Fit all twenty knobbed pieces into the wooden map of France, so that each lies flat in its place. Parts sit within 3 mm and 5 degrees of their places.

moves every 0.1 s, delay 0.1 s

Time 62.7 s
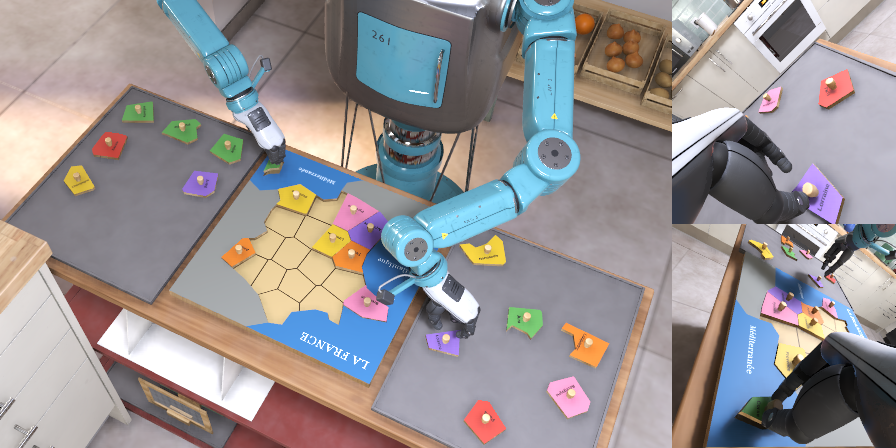C555 R470803512507599509557503418003t515533624i516556626m507545563e414738586 L554801411500600501409500541014t515474624i515433625m506456574e591744460

R500505500 L500517500t500495500i500504500
R499504499 L500511500t500495500i500504500
R499502498 L500506500t500496500i500504500
R500502499498500502500 Lt500496500i500505500
R501503501496500504500 L500501500t500496500i500505500
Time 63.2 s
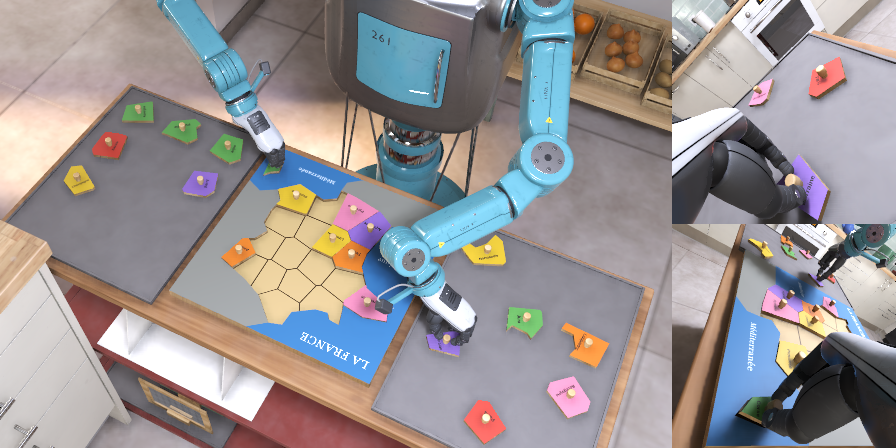C555 R470805512507599508557502418003t515533624i516556626m507545563e414739586 L553808411500600500409500541004t515467624i515439625m506456574e589748462

R501504502496500504500 Lt500495500i500501500
R501503502496500504500 L500500500t500497499i500503499
R502502502496500503500 L500496500t500493497i501507497m500500497
R502501501496500502500 L500490500t501493497i502509497
L500481500t501492498m500500497
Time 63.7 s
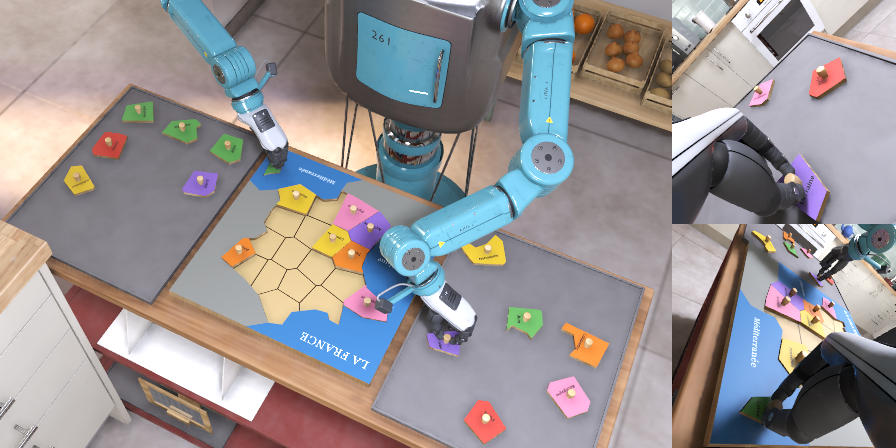C555 R471806512501600501557500418003t515533624i516556626m507545563e415740587 L553807411500600500409501541001t515465624i516441625m506456573e590748462

L500476500t501492498i501508498m500500497
Rt501509498i501493498 L500482500m500500497
Lm500500497
hold
Lm500500497
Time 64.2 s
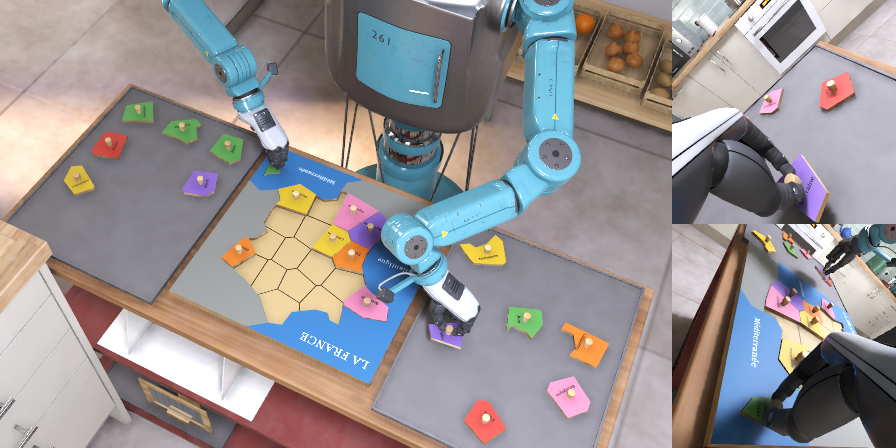C555 R471806512500600499557499418002t515533624i516557626m507545563e415740588 L554799411500600500409500541001t515465624i516441625m507456568e591744460

Rt501506498i501494498 L499499500
Rt500502499i500498499 L495495502500503500500
Rt500499500i500501500 L488490505500508500500m500500497
Rt500499500 L472490512500519500500e497494498
Rt500498500i500502500 L456493519500530500500e492494498
Rt500498500i499503500 L445497523500537500500
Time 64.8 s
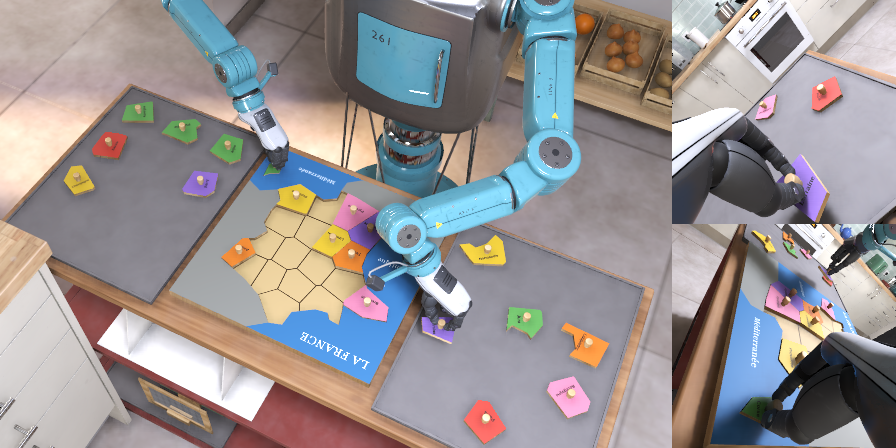C555 R471806512500600499557499418005t515532625i516558626m507545563e415740588 L547796413500600499415500553001t515465624i516441625m507456564e591743460

R500499500500500501500 L440498525500540500500
R499494501t500493500i499509500m500499503 L438499526500542500500
R495487503t500495500m500500504 L438500527500542501500e482496502
R483480508t500497500i500505500m500498506 L439500527500542501500e481495502
R471477514m500499507 L439500527500542501500e480496504
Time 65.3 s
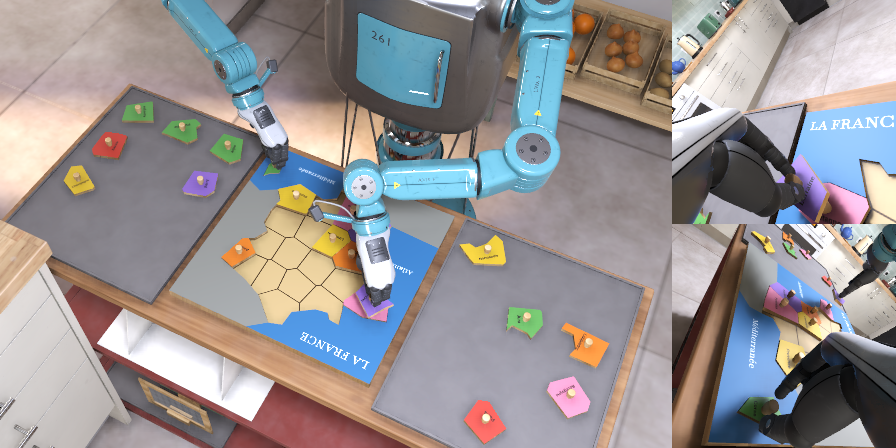C555 R470804513499600499557500418014t515526625i515566626m507544566e414738589 L516795427500600499473501596001t515465624i516441625m507456564e582742461

R459484521500499500500t500501500 L439500526500542500500e478497505
R450494526500498500500m500501504 L438500526500542501500e475497507
R445500527 L438500526500542501500e473497509
R444501527501499500500 L439501525500541501500e470497512
R445501528501498500500m499500501 L445508523500537501500e469502515
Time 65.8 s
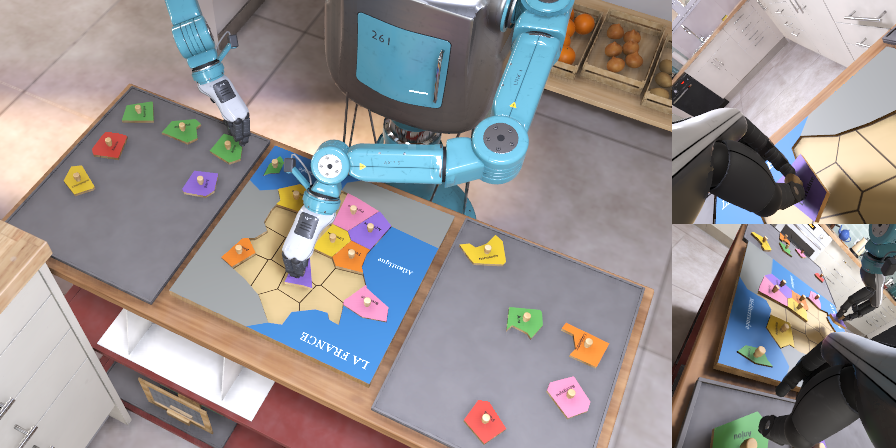C555 R447797524499600499558500419014t515526624i515567626m507543573e416726608 L483795441500600499548501588001t515465624i516441625m507456564e569740464

R445500528 L453514519500532501500e470506518
R446500528500498500500 L470518512500521501500e478508515
R446500528 L486517505500509502500
R446500527500498500500 L496512500500502501500
R446500527
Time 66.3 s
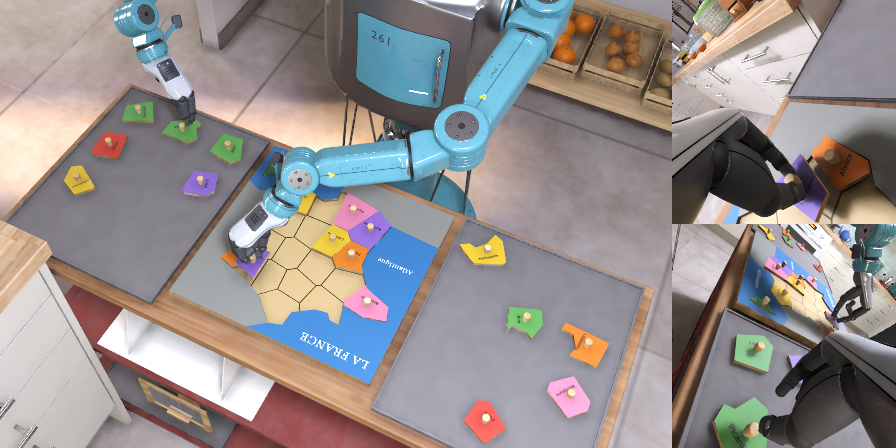C555 R421797538500600500560500420014t515526624i515567626m506543574e420721618 L463801450500600499583501556001t515465624i516441625m507456563e555742472

R450501525 L500500499500500501500t502492498m500499499
R456502522501499501500
R469504515
R481505509501499500500
R492503505
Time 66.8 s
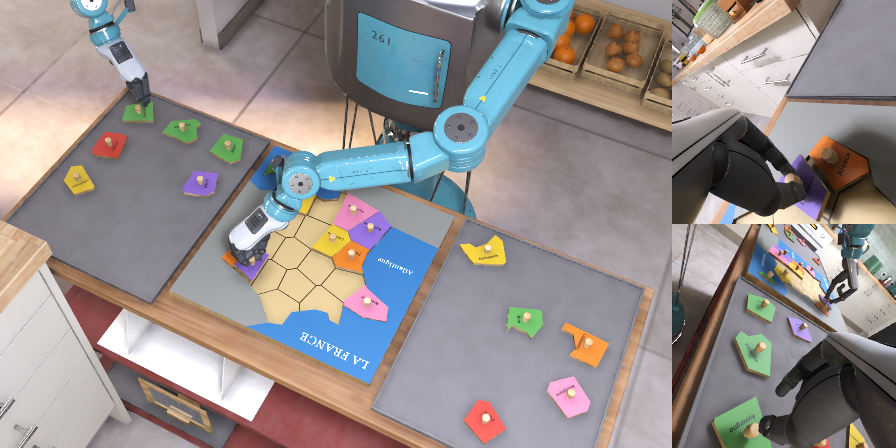C555 R394798551500600499562499421014t515526624i515567626m506543574e419722616 L463803449498600499583502556002t515465624i516441625m507455563e556743472

hold
R500500500 L500500500
hold
R500502500
R500510500 L500502501500502499500
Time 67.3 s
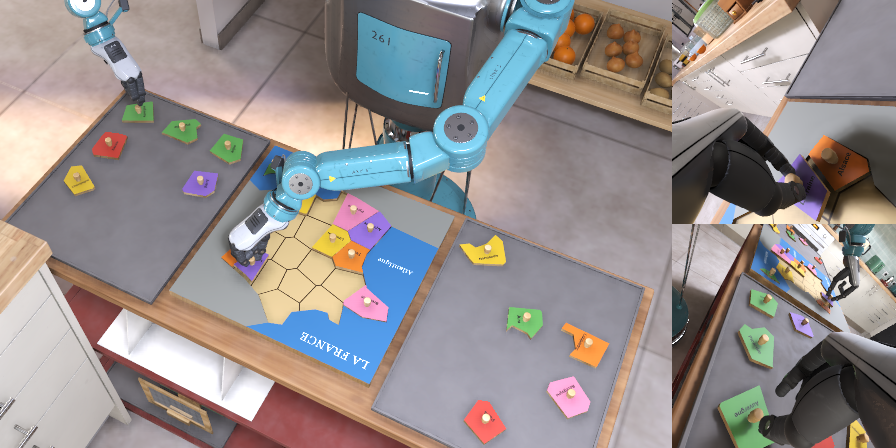C555 R392799552500600500562500422014t515526624i515567626m506543574e418722615 L463803449498600499583502556002t515465624i516441625m507455563e555743472

R501518501t500503500i500495500 L500503501500503499500
R500520500t500505500i500493500 L500504500
R500517500500500501500t500505500i500493500 L500505499
R500511500t500505500i500493500 L500505500
R500506500t500505500i501493500 L500504500
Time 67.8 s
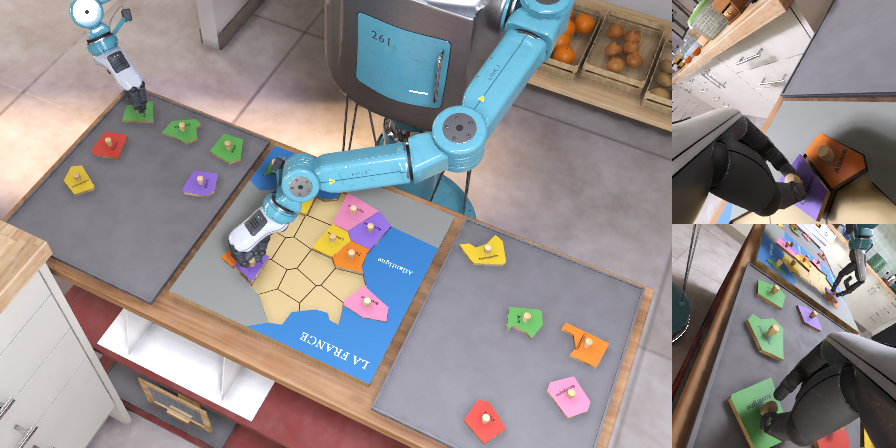C555 R392806552500600500562500422008t515530625i515562626m506543574e417725613 L463804449499600499585501553002t515465625i516441625m507455563e555743473

Rt500505500i501492500 L499502500
Rt500502499i501495498 L498501501
Rt500506498i501492497m500500499 L497501501
R500500501t501509497i502490496m501500497
R500496501i501492497 L499501500
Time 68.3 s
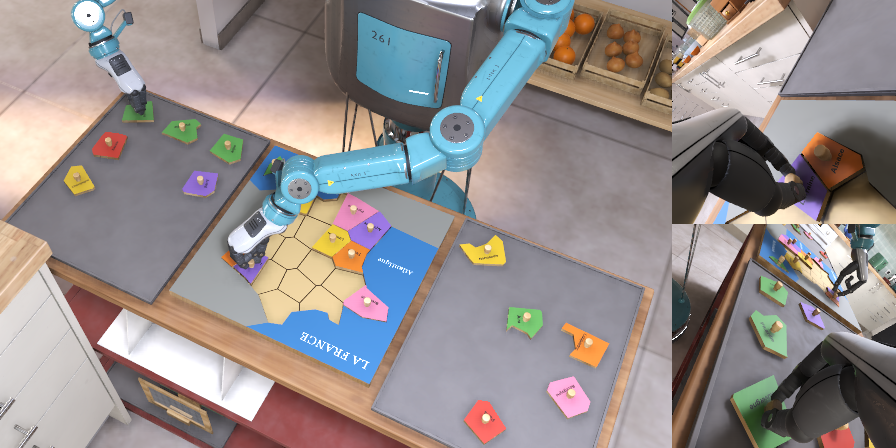C555 R392808552500600500562500422003t515532625i516556626m506543574e417725612 L462806450499600499585501553002t515465625i516441625m507455563e554744473

R500489500t501510497i501490497m500500497 L500502500
R500481499t501509498m500500497
R500476499
R500483500m500500497
hold
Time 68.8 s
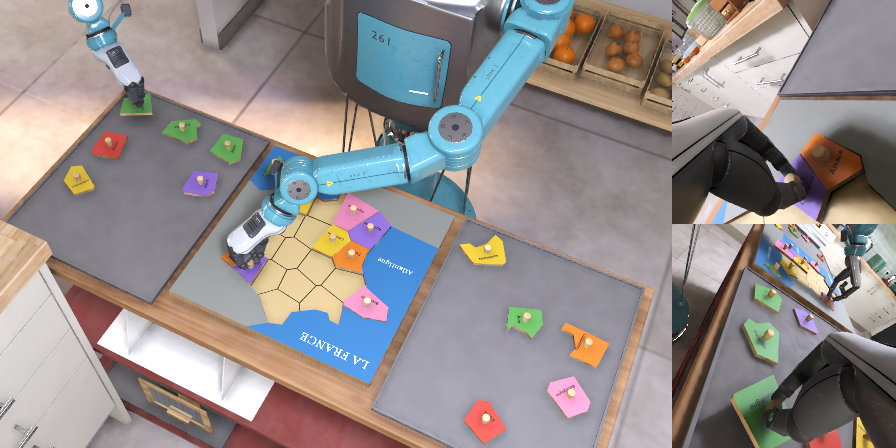C555 R392801552499600500562500422002t515533625i516556626m506543569e418723615 L462806450499600499585501553002t515465624i516441625m507455563e554744474

Rm500500497
R500500500
R501499500m500500497 Lt501494498i501506498
R503495497500499500500 Lt500498499i500502499
R508491493500498500500 Lt500501500i500499500
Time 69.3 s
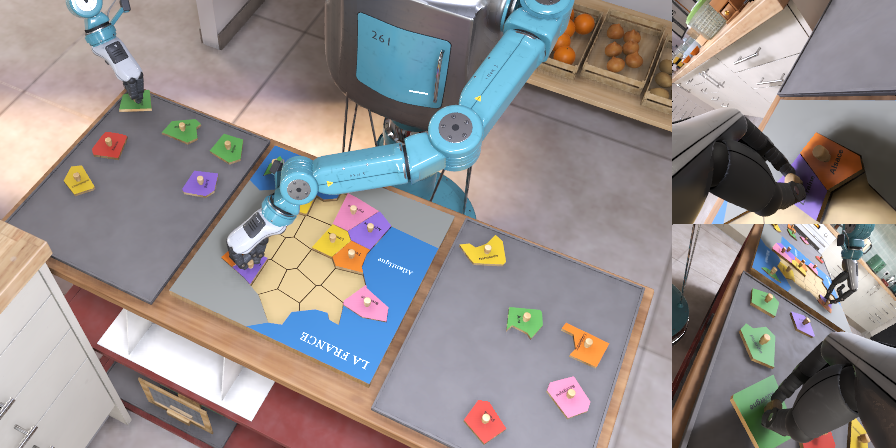C555 R392799552500600500563500422002t515533625i516556626m506544565e419722615 L462806450499600499585501553002t515465624i516441625m507455563e554744474

R520490484500495500500m500501498 Lt500501500i500499500
R532492474500492501500 Lt500502500i500498500
R541496466500489502500 Lt500502500i499498500
R546499462500488502500 L500499500t500502500i499498500
R548500461501488501500 L502493500t500507500i499494500m500500502
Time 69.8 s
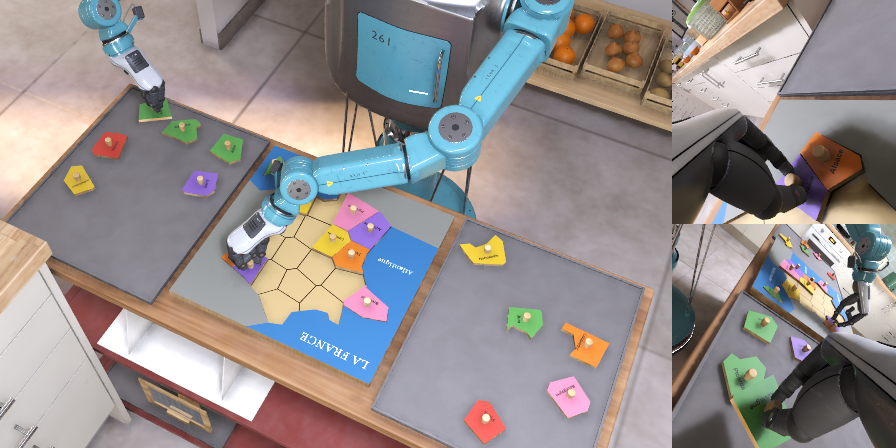C555 R407795540497600500573502431003t515533625i516556626m506545563e418722614 L462806450499600499585501553006t515468625i515438625m507455563e554744474

R549500461501488501500 L506486499500498500500t500506500i500495500m500501507
R549500462500488501500e492511470 L519479496500494500500m500501505
R548500462500488501500e492509462 L534477492500490500500m499501507
R548499461501488502500e494511458 L549484489501486500500m499500505
R548499461501488502500e497514453 L558495488501482500500m500500505
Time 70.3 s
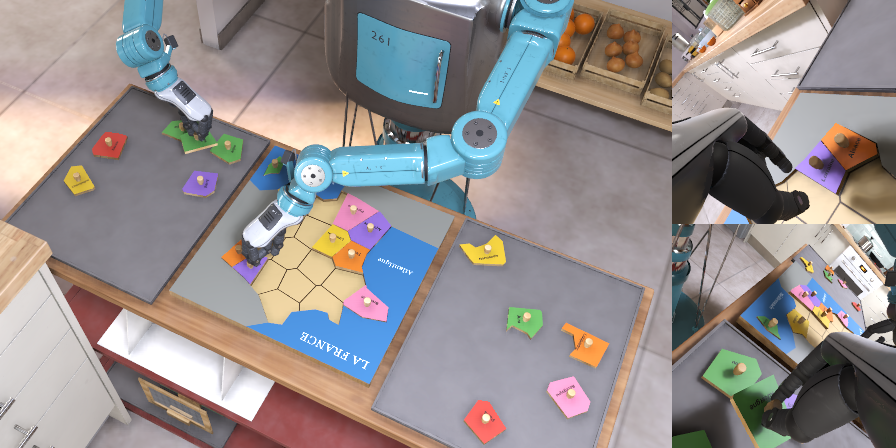C555 R433795519495600501586505449003t515533625i516556626m506545563e414728599 L472798448499600498578502562014t515474624i515433626m506456570e562741467

R548500462501488501500e500512450 L562500487500481500500
R548500461500488501500e503509447 L563501487500481500500
R548500461501488501500 L563501487501481499500
R548500462501488501500 L563501487501481499500e547498495
R547499462501488502500 L563500487501480499500e546496498
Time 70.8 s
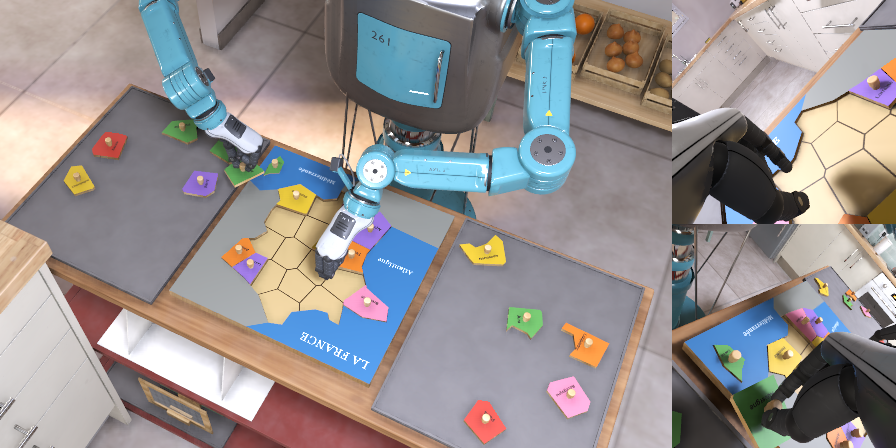C555 R456796501492600502594508468003t515533625i516556626m506545563e415734571 L502797441499600498556502583014t515474624i515433626m507456574e589742460

R548500462501488502500 L563500486501480499500e546496502
R548500461501488502500 L563500486501481499500e545497505
R547501462501488501500 L563501487501481499500e545496508
R542507466501489501500t502510497i501491497 L562501487500481499500e543495510
R535513472500491501500 L562500487500481500500e542494513
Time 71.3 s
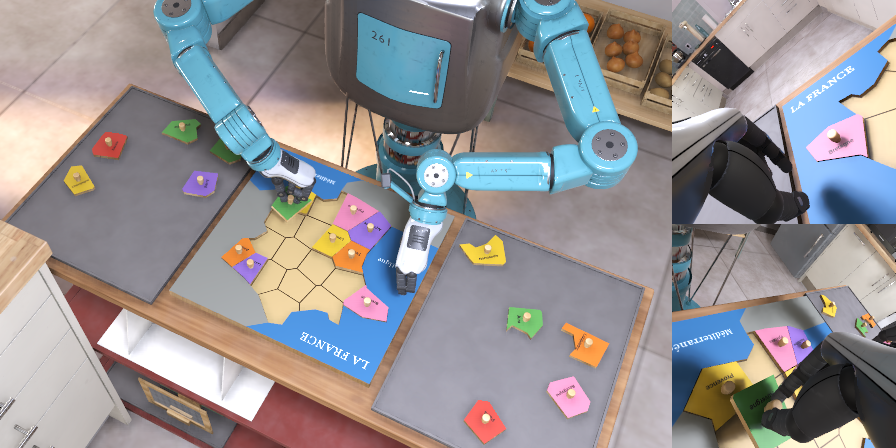C555 R481796480488599503599512490003t515533625i516556626m506545563e429737540 L535797434500600499523501597014t515474624i515433626m507456574e614740461

R522517483500495501500 L562501487501481500500e540493515
R510515492500498500500 L562500487501481499500e538491516
R502509498499499500500 L561499487500481499500e535490517
L560500488500481499500e533490519
L557501488500482499500
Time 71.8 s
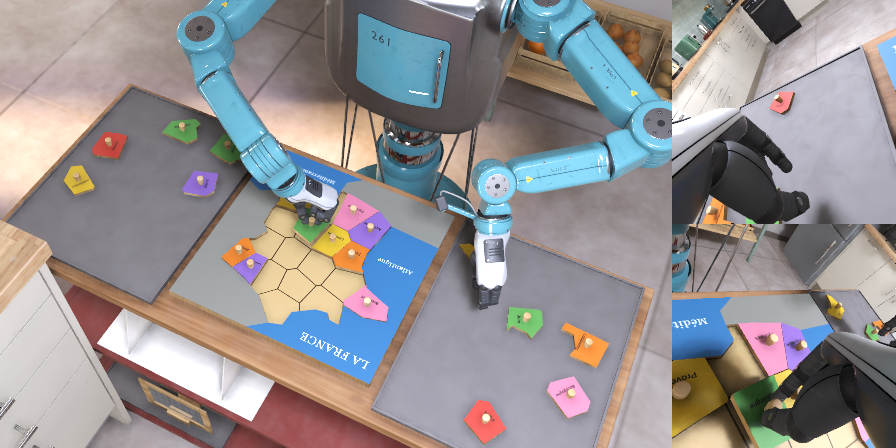C555 R491802472487599502599513499002t515533625i516556626m506545563e441741529 L571797427500600499485501599014t515474624i515433626m507456574e636735469

R500500500 L551502489500485499500
L536504492501489500500
L522504495500493500500
L510503498
hold
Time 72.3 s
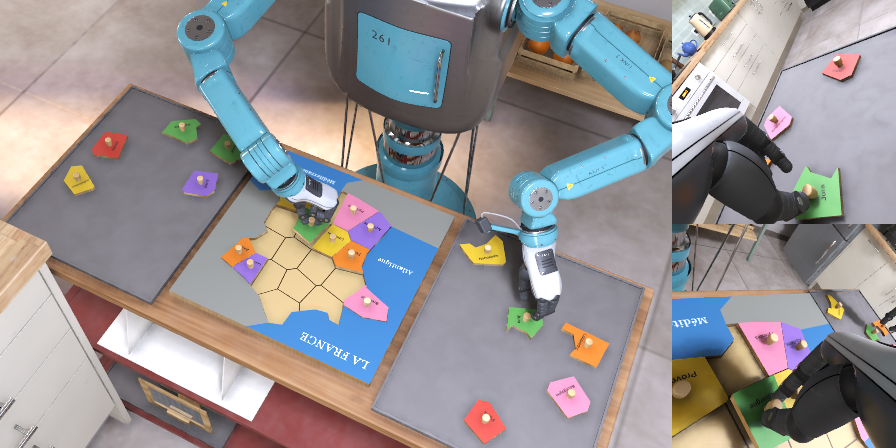C555 R491802472487599502599513499002t515533625i516556626m506545563e441740529 L591799423500600500464500593014t515474624i515433626m507456574e647732477

hold
hold
R500501500501499500500 L500510500
R499503500501498499500 L500519500t500497500i500503500
R500504499501498499500 L500521500501500500500t500494500i500505500
R500505500 L500517499i500506500
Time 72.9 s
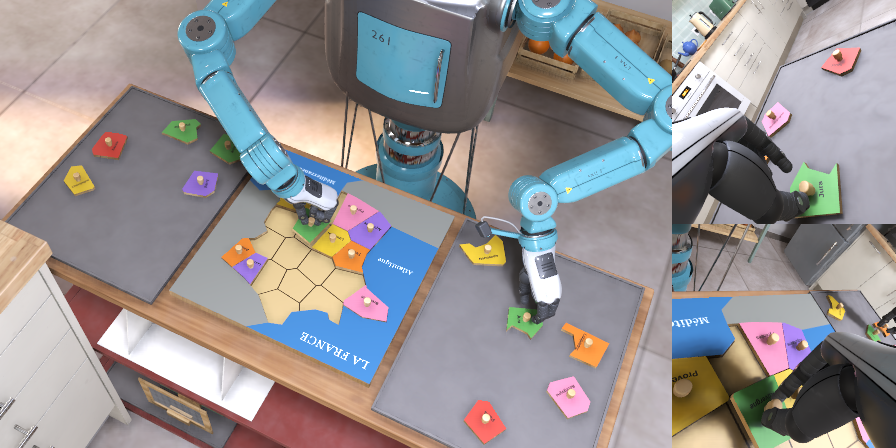C555 R491803472487599502599513500002t515533625i516556626m506545563e441741529 L592801423501600500464501593014t515474624i515433626m507456574e646734477

R502504500 L500511500t500495500i500506500
R504503500 L500506500t500495500i500506500
R502502500499500497500 Lt500495500i501506500
R499503500499500495500 Lt500500499
R497503500499500494500 Lt501496498i501505498
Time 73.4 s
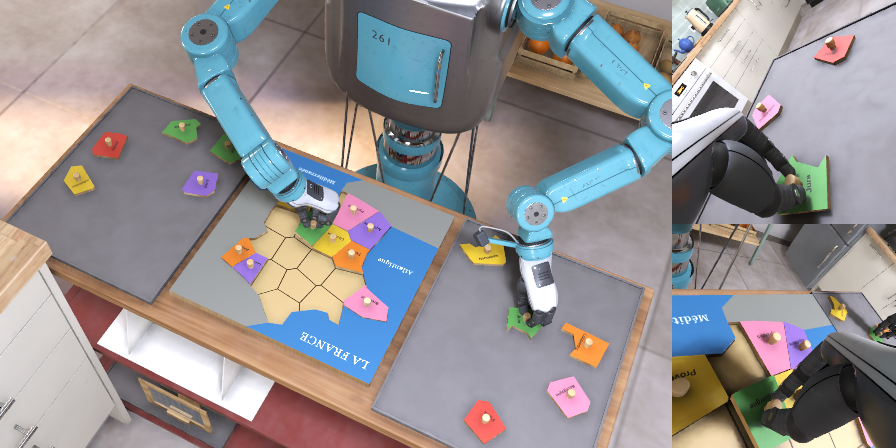C555 R492805472488599503599512501002t515533625i516556626m506545563e442742529 L592808422500600500464500593003t515467625i516441626m507456574e645736476

R497503500499500494500 L500500500t501492497i501508496m500500497
R497503500499500495500 L500495500t501490497i501507497
R498502501499500496500 L500489501m500500497
R499501501 L500481500m500500497
R500500500500500499500 L500476500t500492498m500500497
